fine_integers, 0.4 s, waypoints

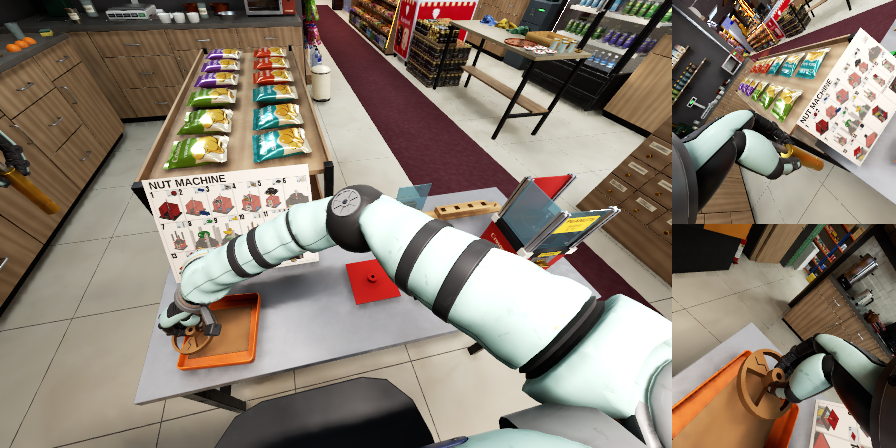R 347 250 109, 0 -1 -100, 0 100 -1, 13, tips 12 26 105, 18 53 105, 3 50 106. L 500 401 432, 0 0 -100, -97 26 0, 12, tips 13 -26 104, 18 -52 105, 3 -49 105. Base. Head -12 45. Camera 107 -12 669, 64 -15 -75, -21 -98 2
34688,25048,10908,-7,-31381,140,1344,1218,2563,10458,1763,5291,10525,319,5043,10557,50034,40118,43163,19116,-24925,-28,1196,1278,-2574,10445,1803,-5192,10536,311,-4868,10496,0,0,0,-2084,7865

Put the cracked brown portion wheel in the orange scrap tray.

35009,24297,9372,-3,-31390,1,0,1449,3958,9977,1704,4232,10153,342,4674,10423,50027,39936,43292,19112,-24942,-45,0,1513,-4081,9941,1685,-3937,10058,367,-4537,10314,-2,7,-1,-2058,7865
